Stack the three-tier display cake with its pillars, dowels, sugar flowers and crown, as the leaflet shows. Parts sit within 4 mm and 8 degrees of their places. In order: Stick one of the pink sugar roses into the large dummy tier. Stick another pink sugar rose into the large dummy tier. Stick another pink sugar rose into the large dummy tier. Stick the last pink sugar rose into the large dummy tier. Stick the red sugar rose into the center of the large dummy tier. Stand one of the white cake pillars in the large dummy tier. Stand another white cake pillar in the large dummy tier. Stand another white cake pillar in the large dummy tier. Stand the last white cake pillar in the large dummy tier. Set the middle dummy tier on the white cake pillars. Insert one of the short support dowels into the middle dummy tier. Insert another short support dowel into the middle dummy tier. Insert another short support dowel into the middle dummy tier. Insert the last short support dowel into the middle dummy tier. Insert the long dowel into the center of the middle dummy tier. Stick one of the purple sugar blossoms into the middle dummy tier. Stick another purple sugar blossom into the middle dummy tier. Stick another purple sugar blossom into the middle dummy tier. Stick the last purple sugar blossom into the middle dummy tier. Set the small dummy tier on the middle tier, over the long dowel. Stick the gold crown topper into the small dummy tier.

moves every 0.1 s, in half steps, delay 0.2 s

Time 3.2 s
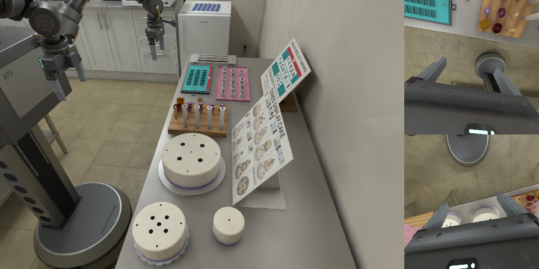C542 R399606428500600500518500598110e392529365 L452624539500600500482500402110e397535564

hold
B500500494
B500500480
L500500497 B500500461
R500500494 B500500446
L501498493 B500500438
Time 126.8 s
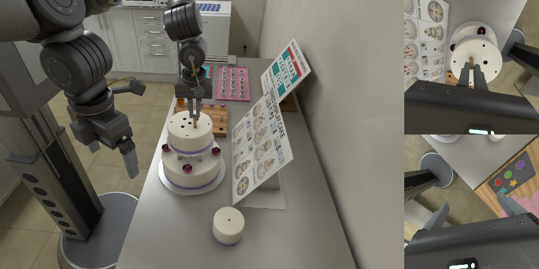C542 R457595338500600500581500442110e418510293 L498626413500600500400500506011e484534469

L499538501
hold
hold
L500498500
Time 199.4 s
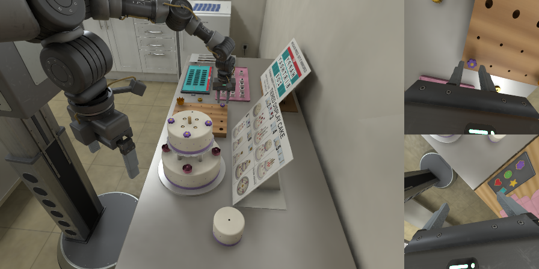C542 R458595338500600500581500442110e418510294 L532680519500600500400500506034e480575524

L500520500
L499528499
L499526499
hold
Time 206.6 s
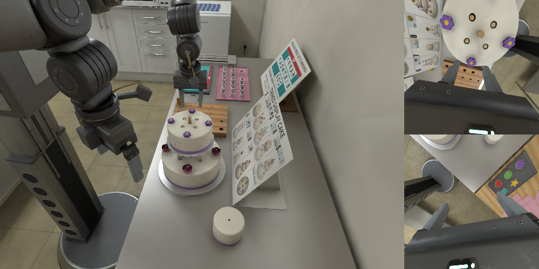C542 R465603340504600505572500431110e422515293 L493627439500600500400500506053e487535494

R585590517506524492500 L478536617e488516605
R583592519506522492500 L477544621
R582592517504520490500 L474548619
R581592513504518490500 L474550616
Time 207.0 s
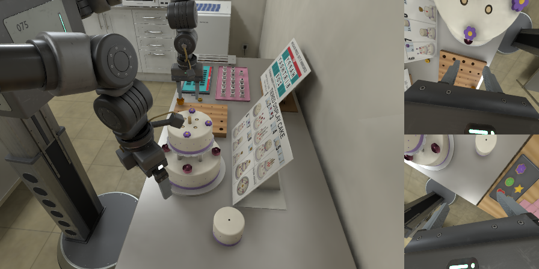C542 R479618343509599508562501421110e433527296 L490632458500600500400500506053e484537513

R582590512504518490500e551562534 L474554613
R583592513504518490500 L478558614
R585592515503518492500 L475560614
R583592516503518492500 L478562614e449538593
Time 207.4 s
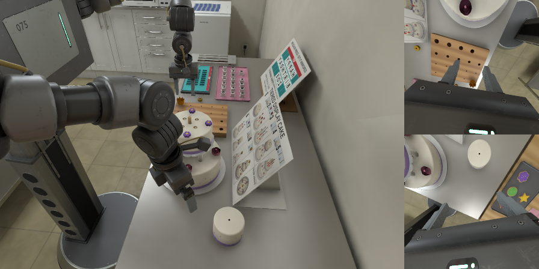C542 R496637345516598509551500414110e442539302 L485644482500600500400500506053e478545533

R585592515504518490500 L475562612
R583590513504520490500 L478564609
R582592512503522489500 L475568609
R582590515503522489500 L478570606e426552579
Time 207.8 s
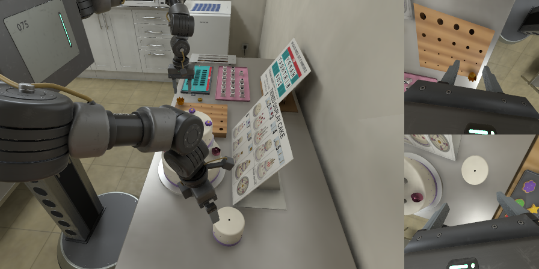C542 R511655348521597510540500408110e451553312 L480656503500600500400500506053e467552550

R579586515503526486500 L478574603
R573578512503528486500 L481574595
R552554507503526486500 L487568569
R531530503503520489500 L491556542
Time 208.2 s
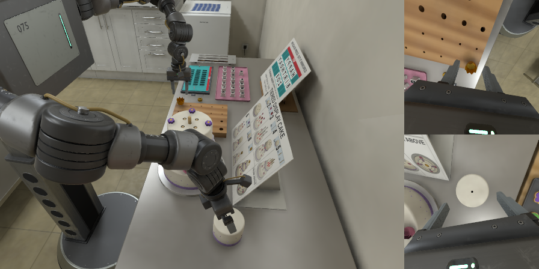C542 R524669351528596508526500403110e456569324 L477668519499600500400499506053e454561563

R513510499501512493500 L494534517
L497512506501500499500
R500500500
hold
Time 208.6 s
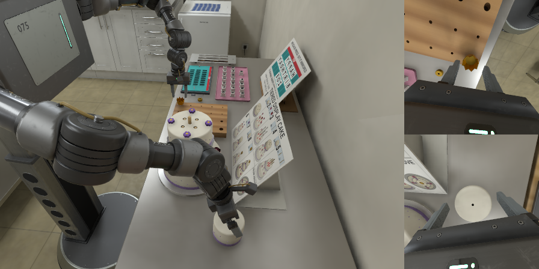C542 R528673351533594506517500401110e456574326 L475675525500600500400500506053e452565564

hold
hold
hold
L500500497
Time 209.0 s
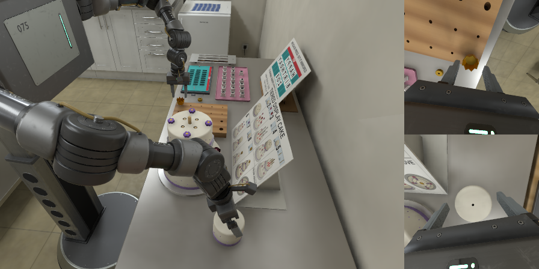C542 R528673351534594506517500401110e456574326 L475675525500600500400500506053e452565564

hold
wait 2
R500512500
R497526500
R497538500
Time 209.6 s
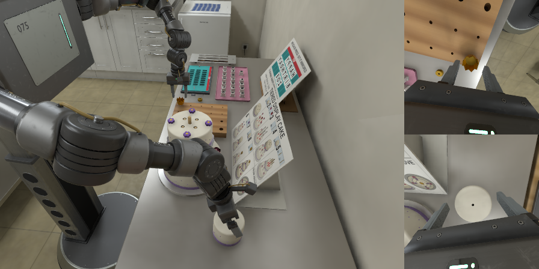C542 R528673351534594506517500401110e456574326 L475675525500600500400500506053e452565564

R499540499
R499540499
R499540499
R499538501
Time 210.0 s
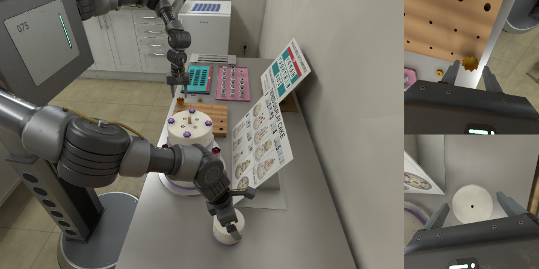C542 R527679351534594506517500401110e456579329 L475675525500600500400500506053e452565564

R500532500
R500522500
hold
hold
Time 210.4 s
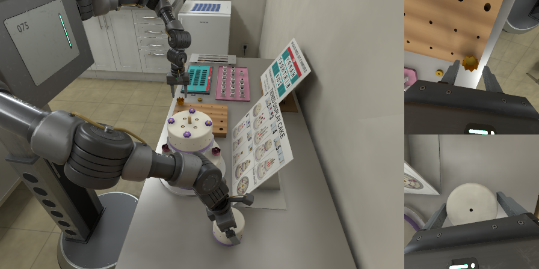C542 R527686351533594506517500401110e455584332 L475675525500600500400500506053e452565564

hold
R499498499499502499495
hold
R500500500500500500495
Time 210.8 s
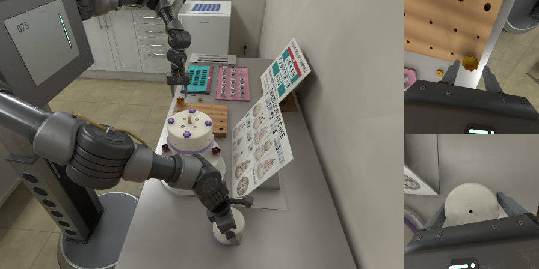C542 R527687351534594506517500401109e455585333 L475675525500600500400500506053e452565564

R500500500500500500495
hold
R500500500500500500495
hold
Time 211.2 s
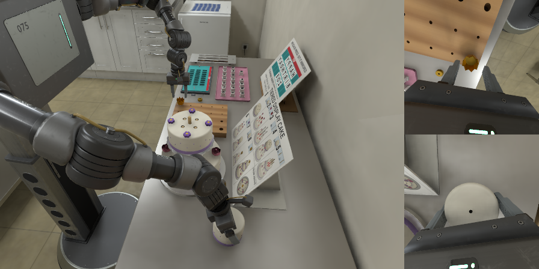C542 R527687351534594505516499401100e455585332 L475675525500600500400500506053e452565564

R500500500500500500495
hold
hold
R500496500
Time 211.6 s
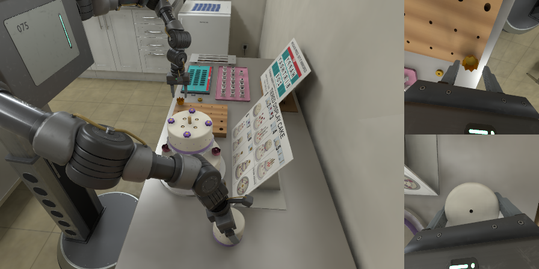C542 R527687351534594505516499401097e455585332 L475675525500600500400500506053e452565564

R499482501
R500464500
R500440500
R499422499e503434469
R496402504 Le497500503
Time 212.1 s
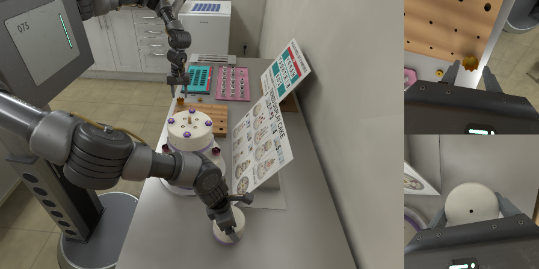C542 R527681351534594505516499401097e456580329 L475676525500600500400500506053e452565564

R491386508
R487378518
R483374525
R473382538
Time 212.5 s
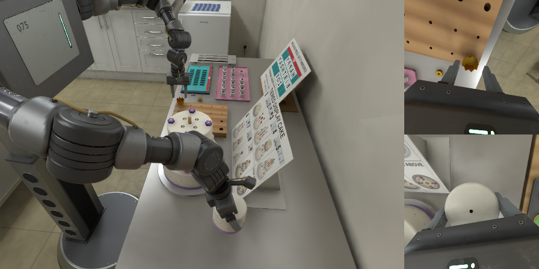C542 R526662352535594505516499401097e456565322 L475676525500600500400500506053e452565564

R467388546
R459394561
R454402568e500428508
R447412577
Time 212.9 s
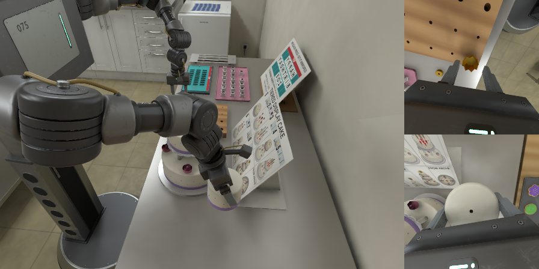C542 R520641360535594505516499401097e455551319 L475675525500600500400500506053e452565564

R442422583
R437432590
R436440594
R433450597
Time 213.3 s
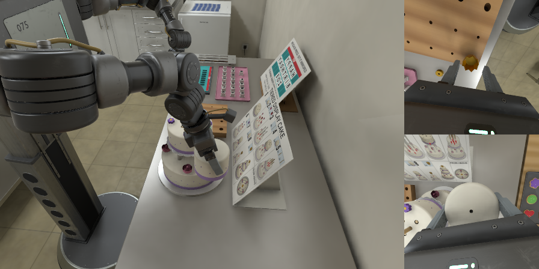C542 R508624377535594505516499401097e455540323 L475675525500600500400500506053e452565564

R432458599
R429466601e518464575
R429472604e517462585
R429482604e512452598
